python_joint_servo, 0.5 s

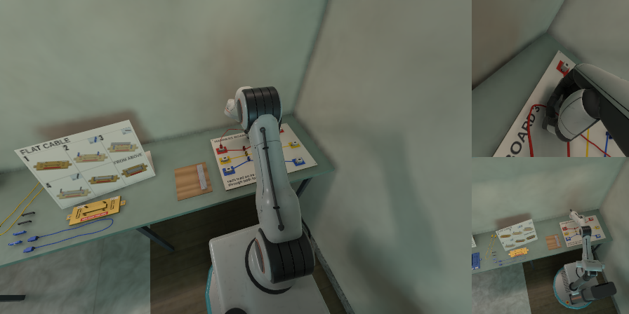R joints 5 49 82 -65 62 96, 716 -191 810, 1 0 -100, 5 -100 0, 0, tips 24 57 155, 27 74 157, 9 62 100, -14 57 90, -30 56 81. Torso joints 518. Base. Camera 13 134 1580, 59 -18 -79, -29 -96 0
arm.servo_j([0.095, 0.857, 1.433, -1.129, 1.087, 1.676])
arm.gripper.move(0.000)
arm.move_thumb(0.024, 0.057, 0.155)
arm.move_index(0.027, 0.074, 0.157)
arm.move_middle(0.009, 0.062, 0.100)
arm.move_ring(-0.014, 0.057, 0.090)
arm.move_little(-0.030, 0.056, 0.081)
torso.move(0.518)
base.move(0.000, 0.000, 0.000)

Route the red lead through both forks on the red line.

arm.servo_j([0.096, 0.818, 1.458, -1.131, 1.086, 1.668])
arm.move_thumb(0.025, 0.066, 0.151)
arm.move_index(0.028, 0.066, 0.152)
arm.move_middle(0.009, 0.062, 0.092)
arm.move_ring(-0.014, 0.058, 0.082)
arm.move_little(-0.030, 0.058, 0.075)
